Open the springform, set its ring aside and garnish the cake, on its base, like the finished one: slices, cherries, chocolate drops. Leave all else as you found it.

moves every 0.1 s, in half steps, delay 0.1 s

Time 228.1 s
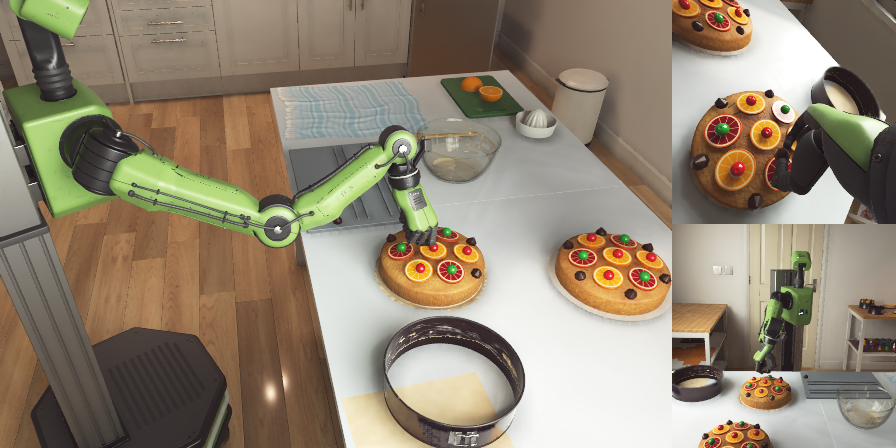C537 R541701504490595528547529417010t517528607i518560608m506544566r490541559e468678494

R525500426502536499500
R524500428504536499500
R523502432506534500500
R519510439508534502500
R517522449508530502500
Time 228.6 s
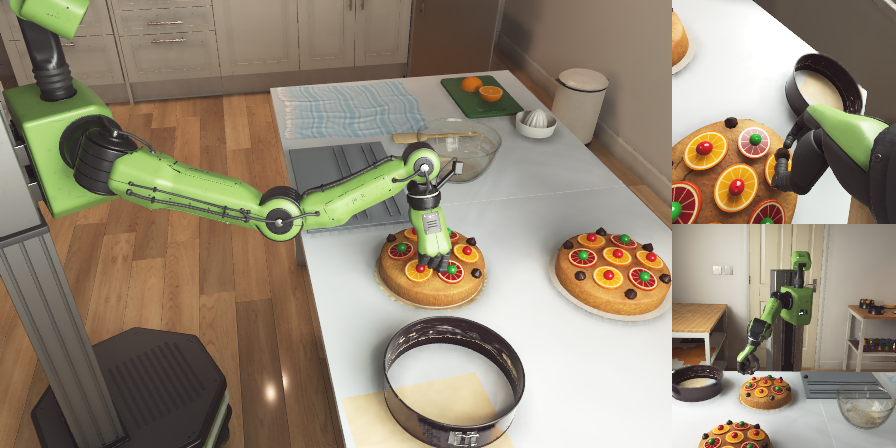C537 R547701487499594534519534408010t517528607i518560608m506544566r490541559e471668488

R511542466506524501500
R507556481503518503500
R504554493503512503500
R500540498501508502500
R500522502
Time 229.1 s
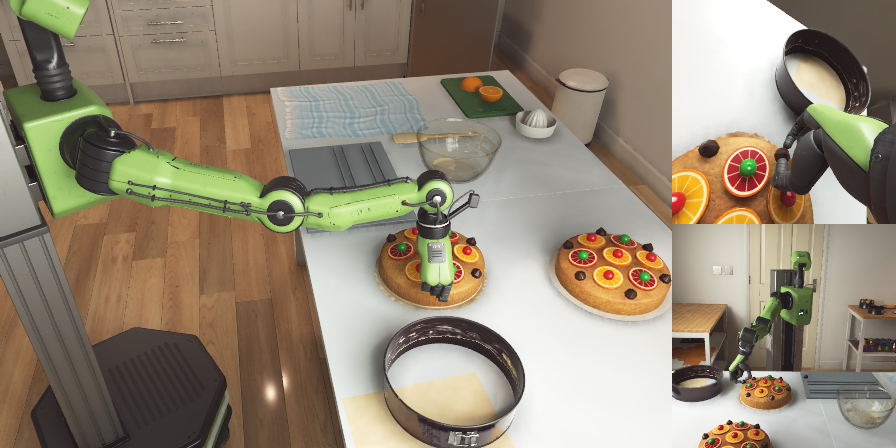C537 R549713481502592538503538408010t517528607i518560608m506544566r490541559e472664488

R500508502500500500500
hold
R500498500
Rt499502498
hold
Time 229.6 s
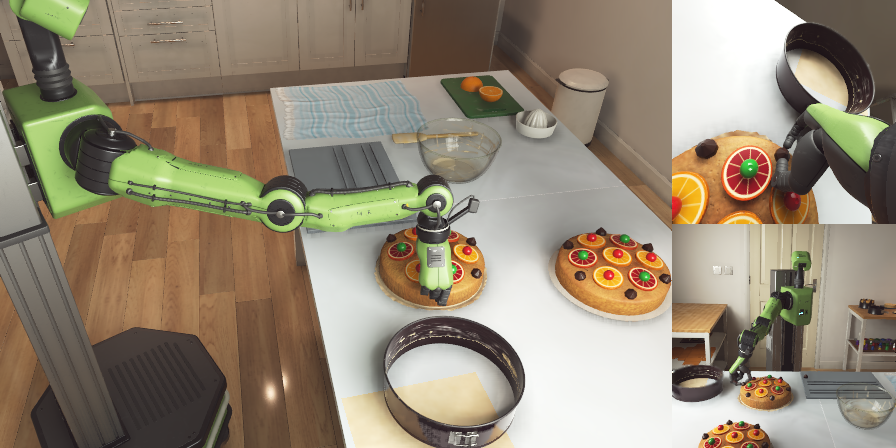C537 R549714482502592538503538408010t517528607i518560608m506544566r490541559e472664488

Rt499501499i500498499
R500498500t501500500i500499500
R500496500t501498500i500501500
R500494500t500496501i499503500
R500484500t499495502i499505500
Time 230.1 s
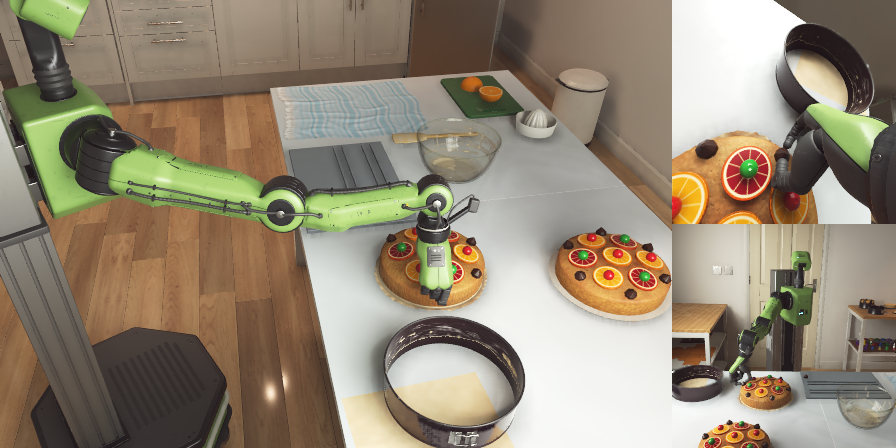C537 R549714482502592538504538408012t517526607i518561608m506544566r490541559e472664488

R498468501499496498500t499491500i499513499m500499503r500499503
R497454505495488497500t499491501i498515499m500499505r500499505
R491446512491480494500t499494499m500500506r500499505
R486452521487474493500m500500505
R480470530485470492500t500500499i500501500r500500502
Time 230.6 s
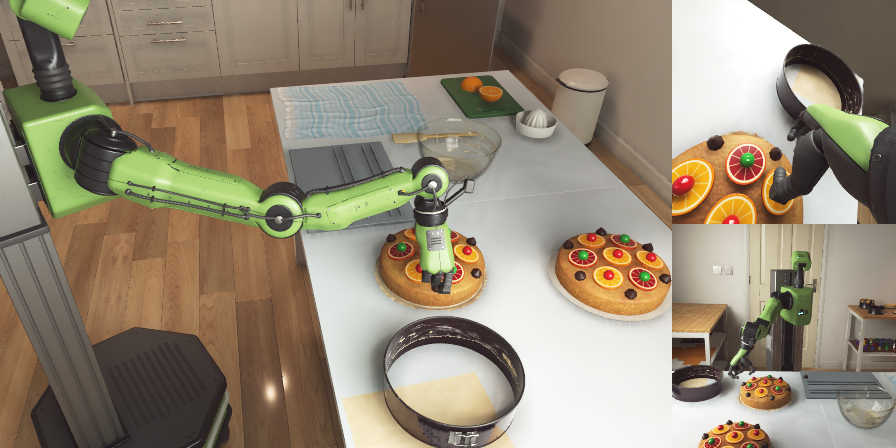C537 R548703484502594533517532407030t516516607i516578607m506544573r490540564e471669486

R476490537485468494500
R473500541486468497500
R471504542486468497500
R470504544488466497500
R470506544490466498500
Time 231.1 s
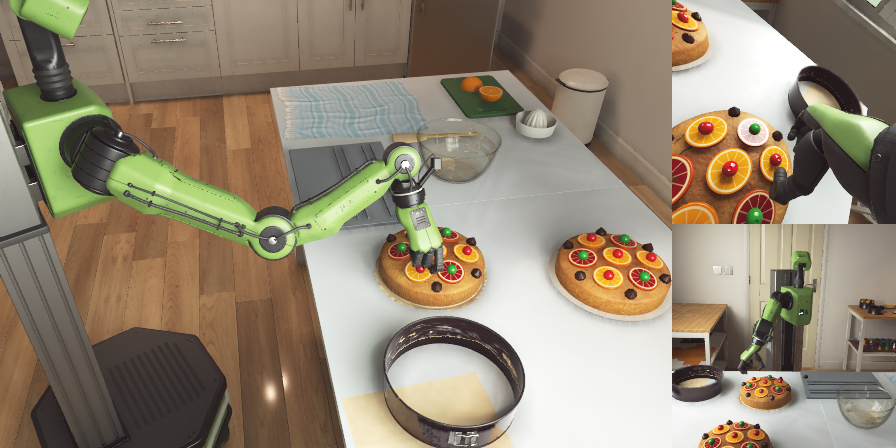C537 R540702493498598521545519413030t516516607i516578607m506543574r490540566e466683486

R470506546490466498500
R469506548490466498500
R469504548492464498500
R469504550492464498500
R467506549494466499500
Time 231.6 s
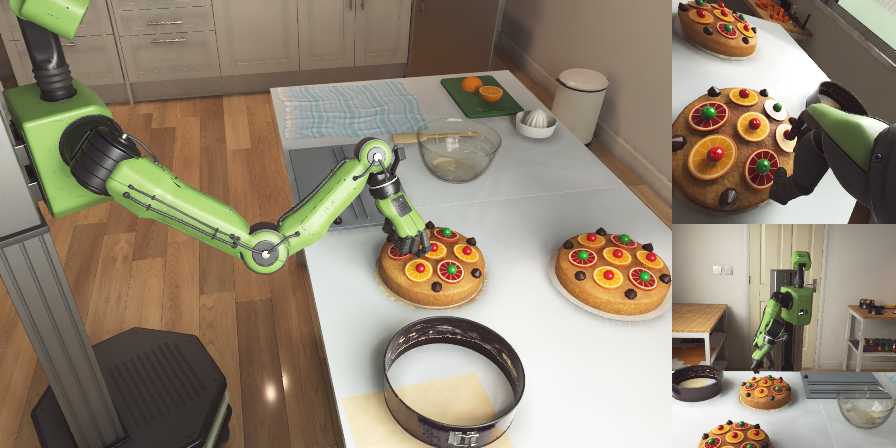C537 R532704505496599512571511430030t516516607i516578607m506543574r490540566e460692487

R465506549494466499500
R466506551494464499500
R466506551494464499500
R464508553496464499500
R464506553497464497500
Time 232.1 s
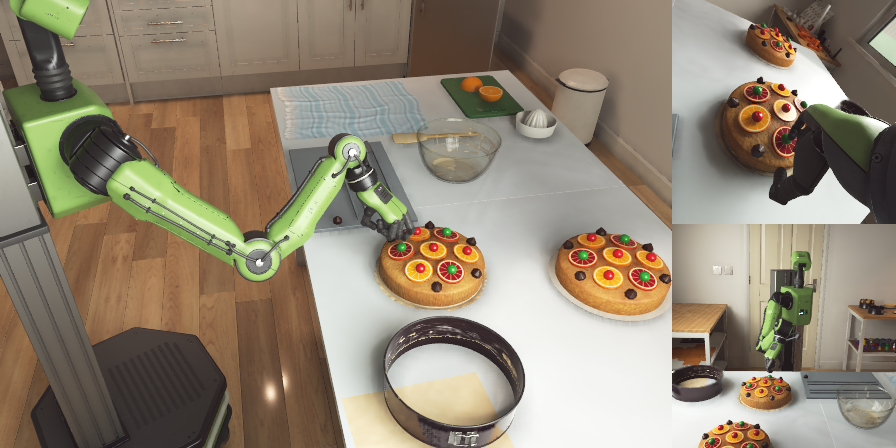C537 R523705517495600505589507455030t516516607i516578607m506543574r490540566e455700490

R464506555497464497500
R462506554497466497500
R462508554497464497500
R461510556499464496500
R459512558499464496500
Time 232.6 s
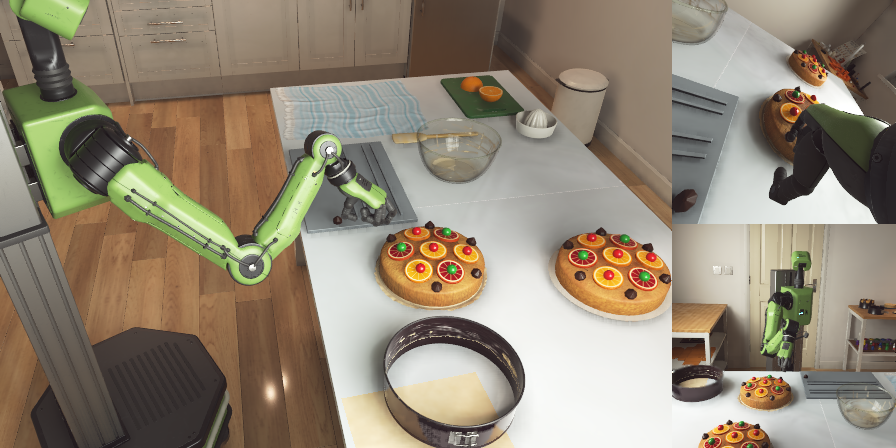C537 R513708531498600501599503486030t516516607i516578607m506543574r490540566e449707496

R459514558499464498500
R458518560499464498500
R456522561500466498500
R456524561500466500500
R462522552500472500500
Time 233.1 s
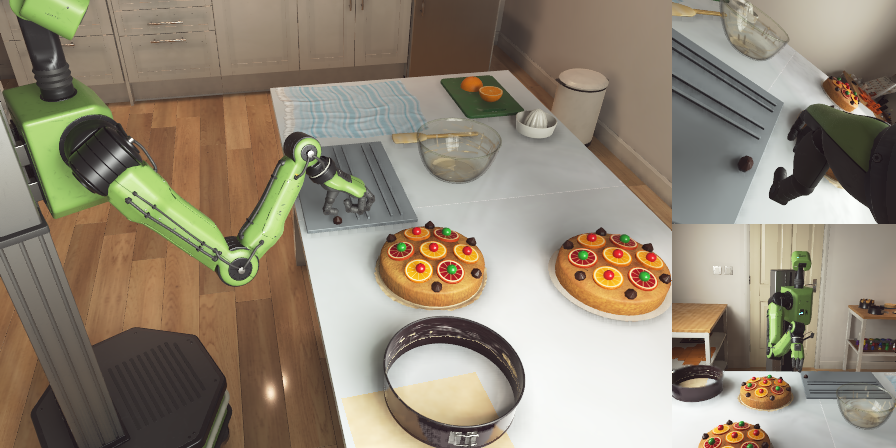C537 R502712545500600499598500518030t516516607i516578607m506543574r490540566e440714504

R471520540502478500500
R481514526502488500500
R491508512502494500500
R497504503
hold
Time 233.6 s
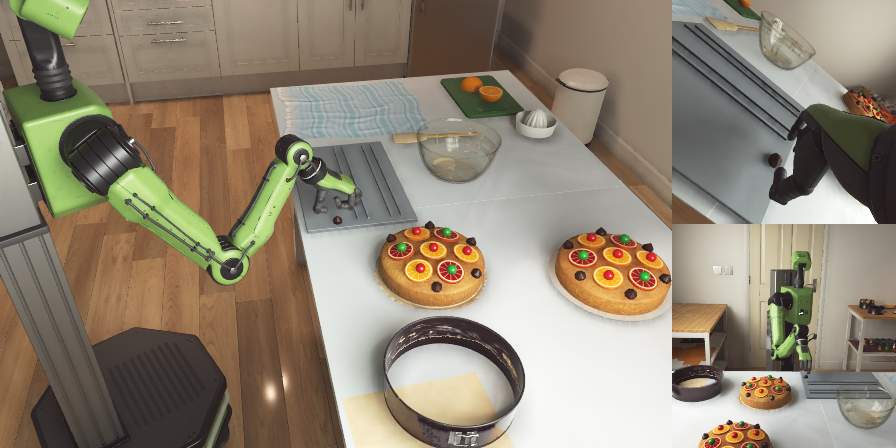C537 R498716551500600500596500528030t516516607i516578607m506543574r490540566e435717507

R500500500500500500500
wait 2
R502516499t501508499i501492500
R504530499t501512499i501488500
R504534499i501488500
R502528499t501507500i500495500
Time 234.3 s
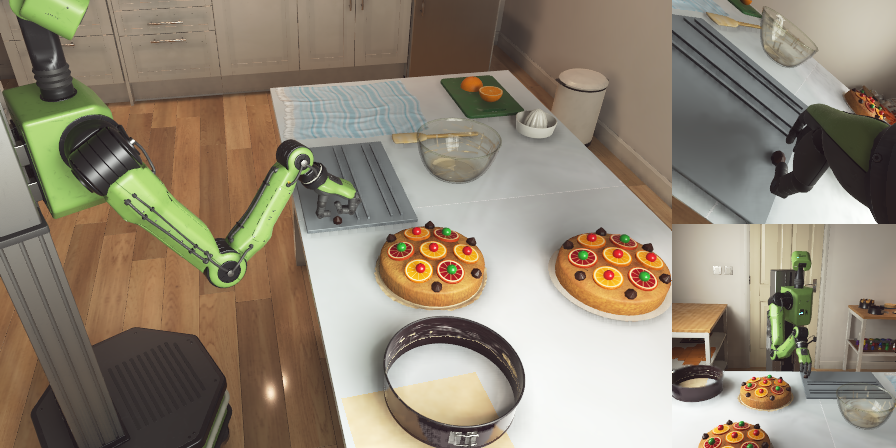C537 R499720551500600500596500528014t517526606i517567608m506543574r490540566e433718506

R502520499t501504500i501495500
R502510500t501503500
R500504500t499495500i500498500
Rt499498499i500496499m500500497r500501498
Rt500498499r500500497
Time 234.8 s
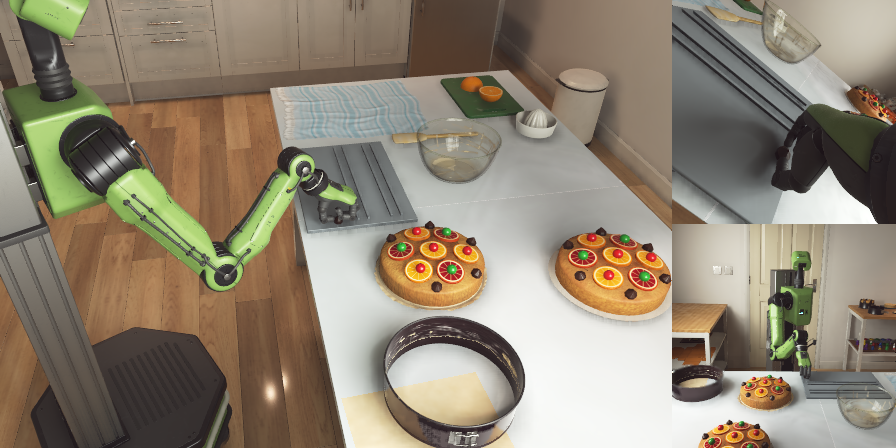C537 R499723551500600500596500528011t517527606i518563608m506543573r490540565e432719505

Rt501502499i501496499m500500497
Rm500500497r500500497
Rt500502500i500497499m500500497r500500497
Rt500502500m500500497
Rm500501498r500501498
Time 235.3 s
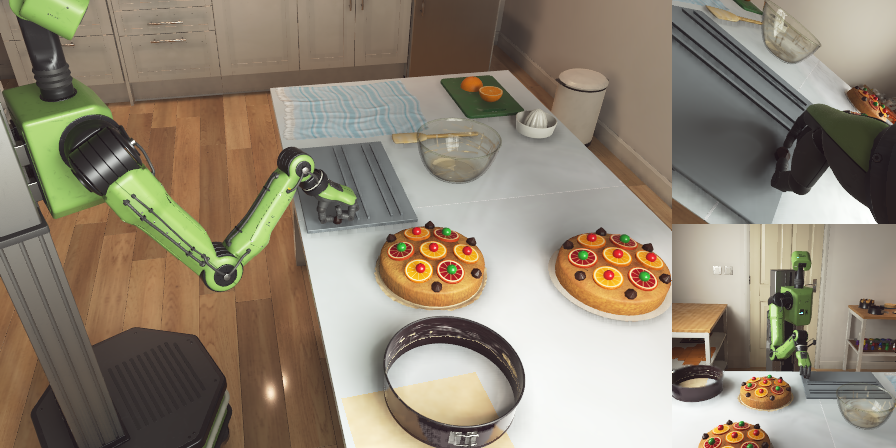C537 R499723551500600500596500528009t518528606i518561608m506543568r490540560e432719505

R500498500
R500484500
R500464500
R503434497500502498500
R505414489500506498500
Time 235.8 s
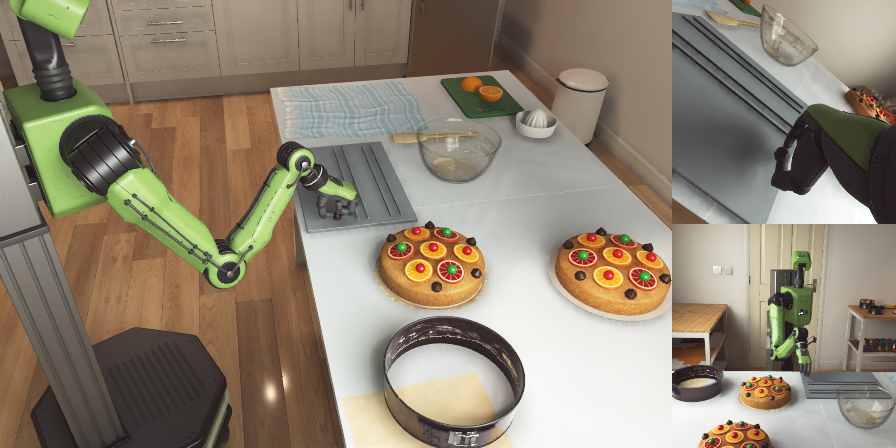C537 R499716551500600500596500528009t518528607i518561608m506544567r490541559e435717507

R513416474500516498500
R522432460502526500500
R527456449504532499500
R528478445507534496500
R529492443507534496500
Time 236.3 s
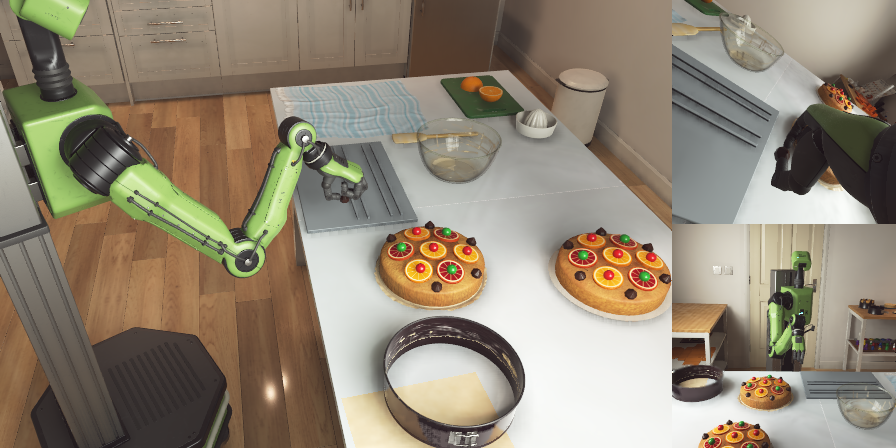C537 R504701541503600503600497506009t518528607i518561608m506544567r490541559e446709503

R529498443505536497500
R529500443505536497500
R529502443505534497500
R526500445505534495500
R526500445505534495500
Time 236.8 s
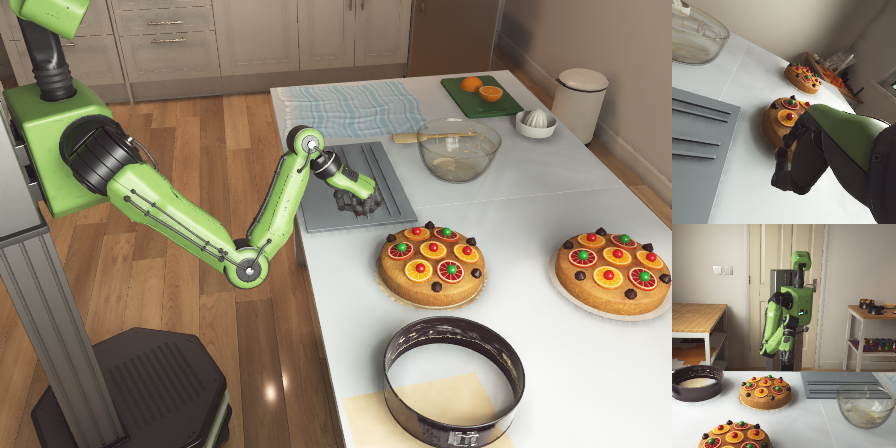C537 R512701527507600507596495474009t518528607i518561608m506544567r490541559e449706491

R528500445507536496500
R528500445507536496500t499501499i501496499
R526500445505534495500
R526500447505534495500
R526500447507534496500
